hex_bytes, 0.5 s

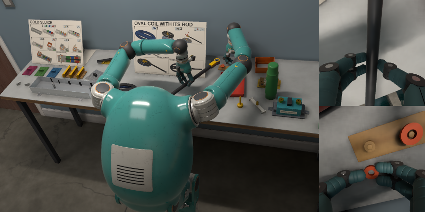R 230 1234 1552, 0 100 0, -85 0 53, 14, tips 0 -18 130, 12 13 131, -12 13 131. L -47 1149 1341, 3 100 2, 66 -1 -75, 13, tips 0 15 145, 12 -14 146, -12 -14 146. Base. Camera 1234, -11 69 72, 99 16 0

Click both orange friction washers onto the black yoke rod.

80180172A800800800FF5800800800800800800800800800800800800800800800FFF800800800800800800800800800800800800
